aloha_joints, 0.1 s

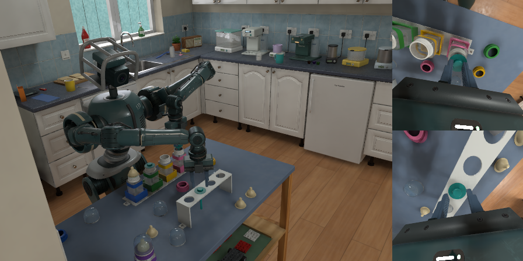R joints 105 7 -108 58 -69 84 -85, 570 -38 133, 1 0 -100, 74 68 1, 42. L joints 130 45 -113 139 113 -75 88, 278 146 152, 1 0 -100, -4 100 0, 22. Torso joints 373. Base. Camera 1285 -835 867, -61 67 -42, 76 65 -6
[2.267, 0.785, -1.967, 2.424, 1.976, -1.303, 1.531, 0.20, 1.833, 0.117, -1.894, 1.004, -1.200, 1.465, -1.486, 0.38, 0.373, 0.000, 0.000, 0.000]

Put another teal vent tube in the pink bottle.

[2.252, 0.774, -2.012, 2.439, 1.925, -1.261, 1.548, 0.17, 1.816, 0.128, -1.901, 1.023, -1.211, 1.440, -1.480, 0.38, 0.373, 0.000, 0.000, 0.000]
